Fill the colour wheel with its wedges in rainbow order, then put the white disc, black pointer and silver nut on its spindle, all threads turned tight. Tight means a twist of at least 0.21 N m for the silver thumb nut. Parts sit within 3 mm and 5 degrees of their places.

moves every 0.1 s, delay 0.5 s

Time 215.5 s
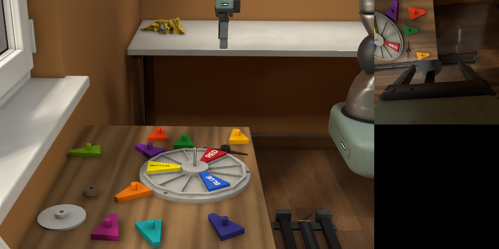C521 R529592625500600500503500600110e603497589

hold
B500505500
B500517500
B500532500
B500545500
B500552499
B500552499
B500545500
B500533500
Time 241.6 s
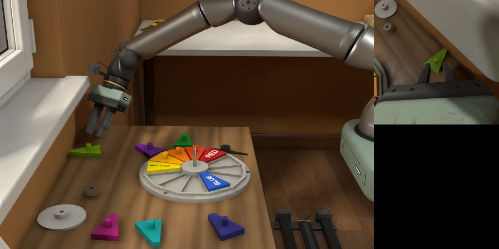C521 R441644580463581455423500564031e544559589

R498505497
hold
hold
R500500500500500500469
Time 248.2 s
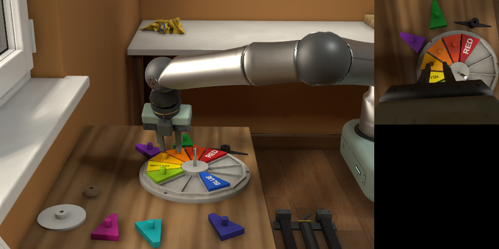C521 R495642560503595532600500492031e559558489

R505507521493493498500
R503507512496496499500
R501504505
hold
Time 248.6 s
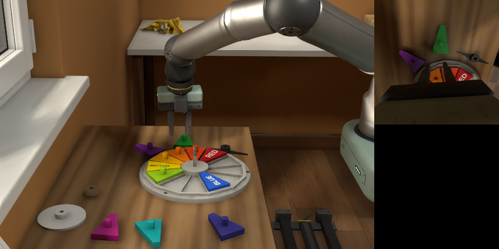C521 R500642582498600509599500514031e549546513

hold
R500506500
R501512500
R501514500
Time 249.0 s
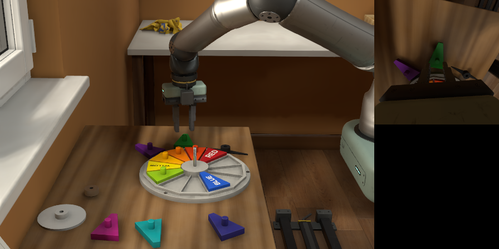C521 R502645591500600500597500523031e545545523

R500512500
R500509500
R500505499
hold
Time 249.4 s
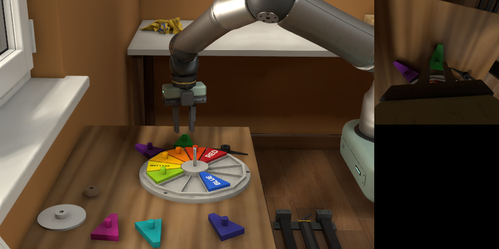C521 R502647591500600500597500523031e545546523

R500500500
R500500500500500500469
hold
hold
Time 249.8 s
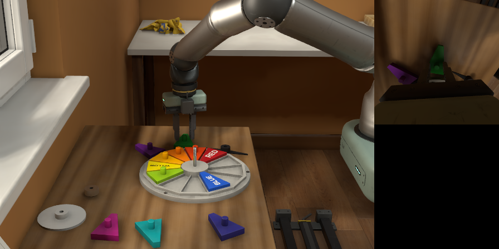C521 R502652591500600500597500523031e543548524

hold
hold
hold
R500491498500501500500e503497495
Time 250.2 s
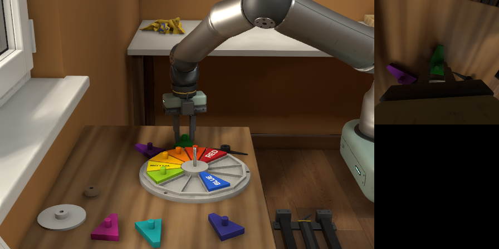C521 R502652591500600500597500523029e543548524

R499481493500502500500e507493490
R498474481500504500500e513488482
R498472469500507500500
R497475457500509500500
R496481450500510500500e523492465
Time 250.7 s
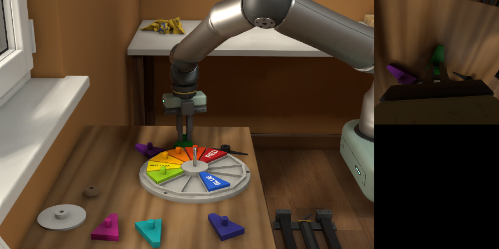C521 R502651590500600500597500523013e543548524

R496486447500512500500e523498464
R497491445500512499500e523500466
R496495444500512499500e522503468
R495499445500512500500e520506470
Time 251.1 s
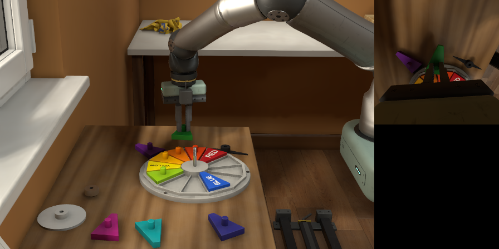C521 R501639577500600500599500513013e552542513

R496505446500512500500e518509472
R496509450499511500500e515511476
R497514459499509500500
R498517470500506500500
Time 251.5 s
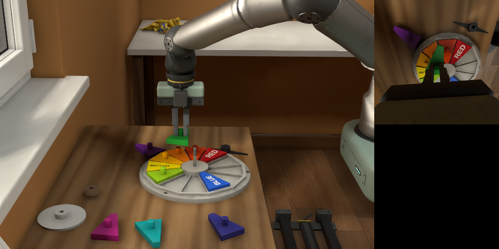C521 R499634553500600500600500494013e562542497

R498516482500503500500
R499513493500502501500
R500508498
hold
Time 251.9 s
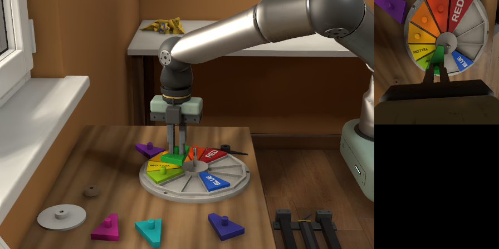C521 R497637533500600500598500479013e567545488

hold
hold
R500503501
R500507501
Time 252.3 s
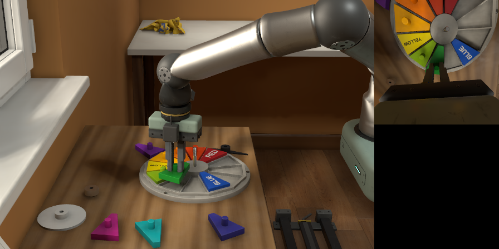C521 R497644526500600500597500474013e569550484

R500510501
R500511500
R500509500e498507498
R500505500e498507498
Re499502500
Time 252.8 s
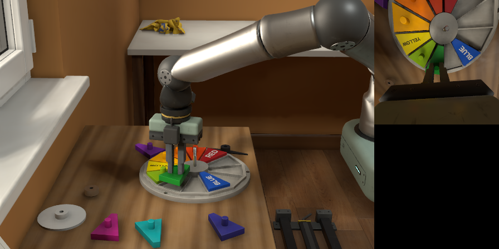C521 R497645526500600500597500474013e569550484

hold
hold
R500501500500500500518
hold
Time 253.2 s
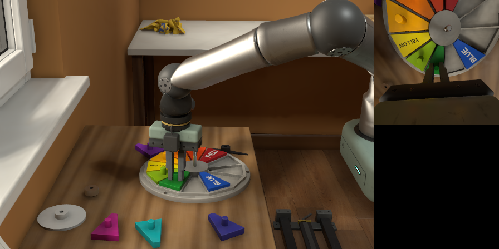C521 R497649526500600500597500474013e567552484

hold
hold
hold
hold
R498494494
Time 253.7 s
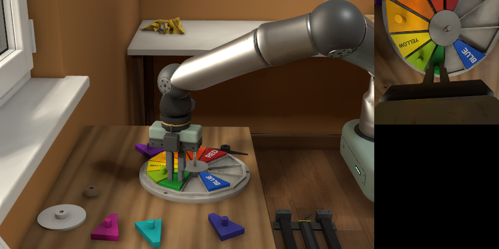C521 R497649526500600500597500474017e567553483

R496488486
R493488473
R490490461500501500500e510505489
R488493452e509509488
R487496448500501500500e507511489
R487499449e504513491
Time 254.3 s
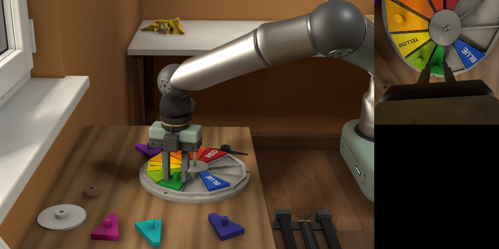C521 R496647524500600500597500474031e569552483

R487500452499501500500e501514493
R489502459
R491503467500501500500
R495505478500501500500
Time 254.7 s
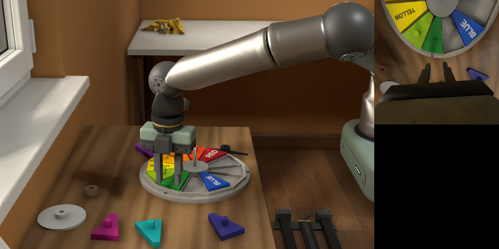C521 R492643509500600500596500473031e572554479

R497505487
R498503494
R499501498
hold
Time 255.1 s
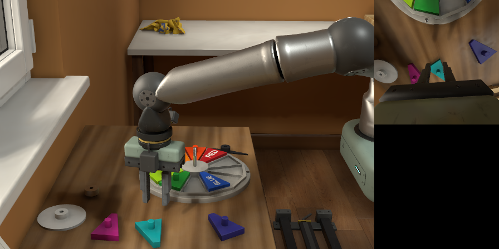C521 R486643488500600500596500472031e572560476

hold
R500505499
R500511499
R500513499
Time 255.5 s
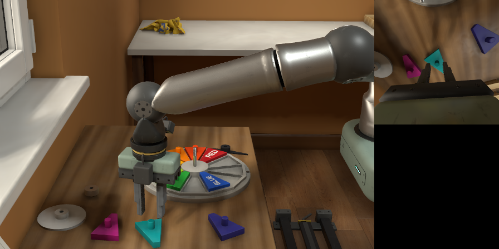C521 R485645481500600500596500471031e572563475

R500512500
R500509500
R500505500
R500502500
hold
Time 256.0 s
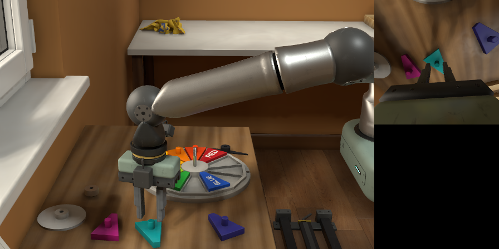C521 R485648481500600500596500471031e571564475

R500500500500500500469
hold
hold
hold
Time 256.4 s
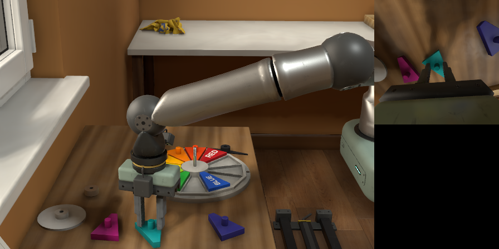C521 R485652481500600500596500471031e571566475

hold
hold
R502493503500494500500
R504485507500487500500e505490500
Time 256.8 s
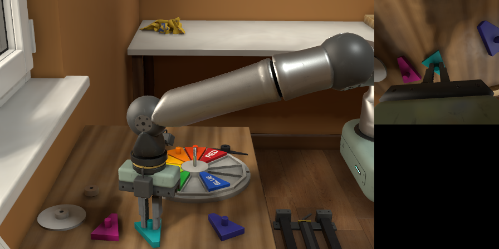C521 R485652481500600500596500471013e571566475

R506483513500475500500e506484502
R509486518500465500500e505478505
R511490521500460500500e505477506
R512492522500458500500e504478507
R511494522500458500500
R511495522500458500500
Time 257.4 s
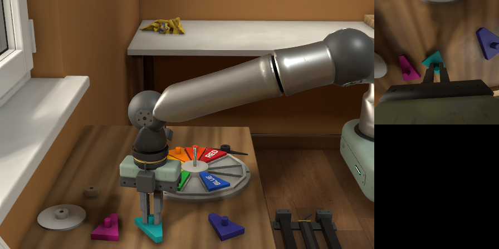C521 R486648483500600500599500486013e572561476

R511496522501457500500
R512497522501457500500e501481512
R512498523501458499500e500482513
R511499522500458499500e498480516
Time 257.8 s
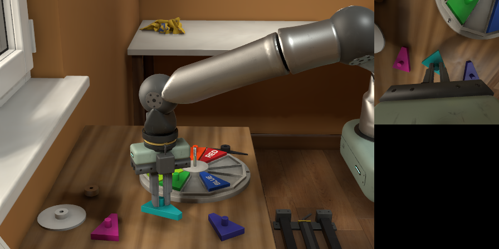C521 R490644491500600500592500539013e574553478

R511499522500457500500e498479518
R512500522500457500500e499480520
R512500522500457500500e498481521
R511501522500458500500
